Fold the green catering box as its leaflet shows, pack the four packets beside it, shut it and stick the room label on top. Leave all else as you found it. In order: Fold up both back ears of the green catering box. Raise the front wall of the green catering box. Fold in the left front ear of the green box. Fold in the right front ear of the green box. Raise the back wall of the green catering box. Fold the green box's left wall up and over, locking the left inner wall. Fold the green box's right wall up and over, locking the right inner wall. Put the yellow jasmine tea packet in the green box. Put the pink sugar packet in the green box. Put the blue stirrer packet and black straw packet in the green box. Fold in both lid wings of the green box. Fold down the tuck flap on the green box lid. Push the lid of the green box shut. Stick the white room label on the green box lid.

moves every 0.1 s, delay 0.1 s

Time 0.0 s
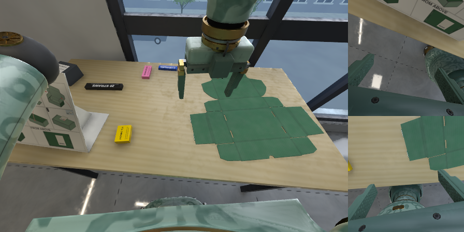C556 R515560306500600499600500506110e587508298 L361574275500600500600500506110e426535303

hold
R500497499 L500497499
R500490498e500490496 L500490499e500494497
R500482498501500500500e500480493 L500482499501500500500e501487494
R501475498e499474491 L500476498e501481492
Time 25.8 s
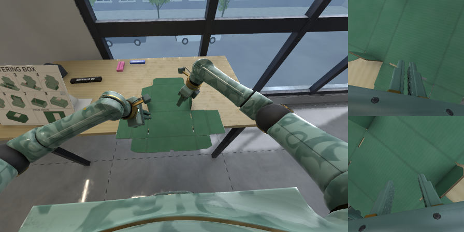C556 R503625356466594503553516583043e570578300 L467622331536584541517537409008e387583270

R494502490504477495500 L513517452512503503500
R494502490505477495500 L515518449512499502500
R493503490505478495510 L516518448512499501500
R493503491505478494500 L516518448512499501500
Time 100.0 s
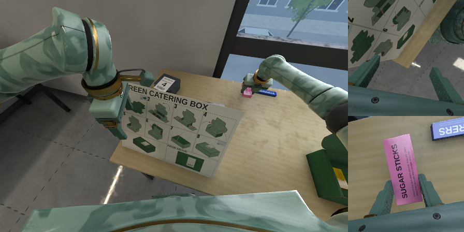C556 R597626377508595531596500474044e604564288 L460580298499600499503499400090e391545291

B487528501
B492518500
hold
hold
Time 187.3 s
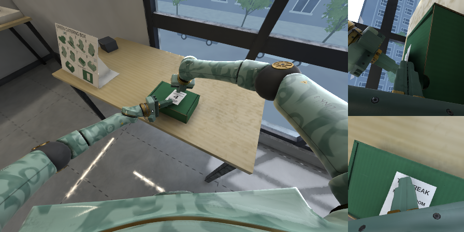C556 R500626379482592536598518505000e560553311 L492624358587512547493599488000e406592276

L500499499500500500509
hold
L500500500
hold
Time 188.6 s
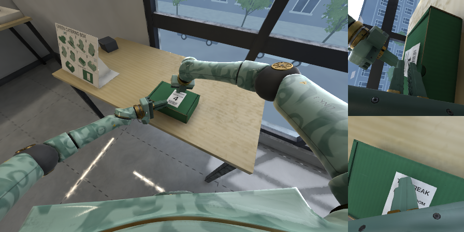C556 R500626379482591536598518505000e560553311 L485622354587512548493599488008e398590273

R489489480 L454471499
R487497476 L457473499500501500505
R491508484 L474483500
R497514494 L492494500
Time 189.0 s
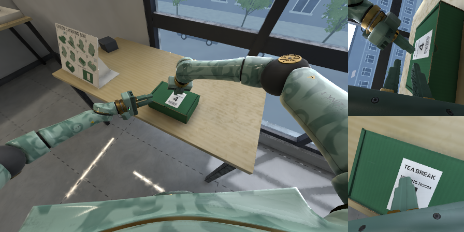C556 R496623371482591536598517505000e563549312 L466611353587512548493599488020e384581269

R500510499
R500502499
R498494495
R495488490
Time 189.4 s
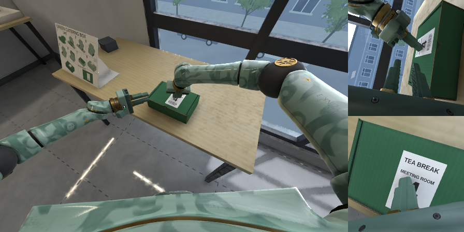C556 R495626370482591536598517505000e562551311 L464609353587512547493599488020e383579268

R490489483
R487497477
R491508483
R497514494
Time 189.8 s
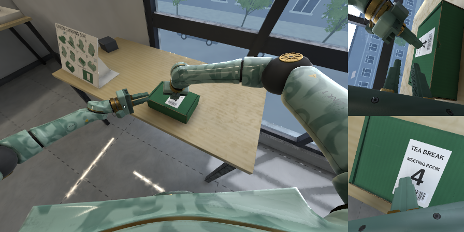C556 R492623363482592536598517505000e562548312 L464609353587512547493599488020e383579268

R500511499
hold
hold
hold
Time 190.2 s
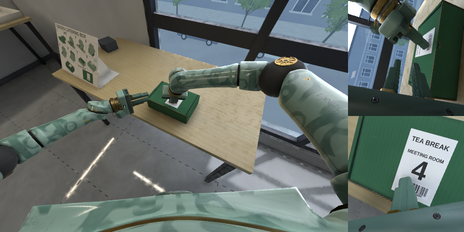C556 R491627361482592536598517505000e561551312 L464610353587512547493599488020e383579268

R504483495 L500500500500500500520
R508466487500500500510e519473501
R516464474500501501507e528469499
R523473462500501500513
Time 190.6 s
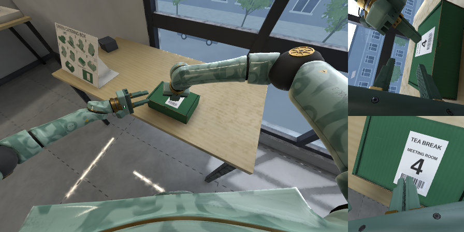C556 R493618357482591536598517505010e565545312 L464610353587512547493599488040e383579268

R527477457500500500500
R528479456500500500524
R528479455499500500500
R525480458
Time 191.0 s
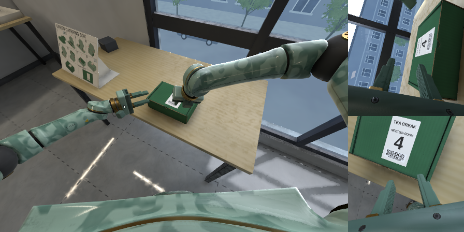C556 R505608339482591537598518505040e581536309 L464610353587512547493599488040e383579268

R516488474
R506496491
hold
hold
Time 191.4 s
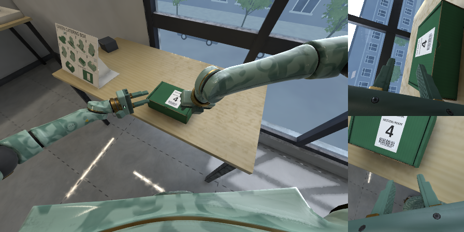C556 R510604330482591536598518505040e589532305 L464610353587512547493599488040e383579268

R500499499
hold
hold
hold
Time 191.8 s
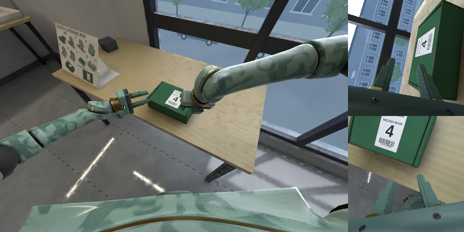C556 R510604330482592536598517505040e589531305 L464610353587512547493599488040e383579268

hold
hold
hold
hold
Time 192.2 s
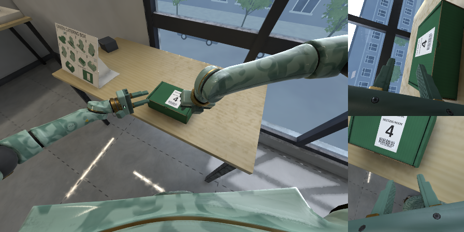C556 R510604330482592536598517505040e589531305 L464610353587512547493599488040e383579268

hold
hold
hold
hold
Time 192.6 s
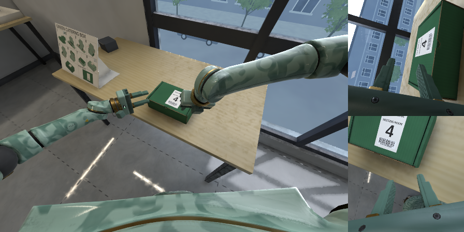C556 R510604330482592536598517505040e589531305 L464610353587512547493599488040e383579268

done
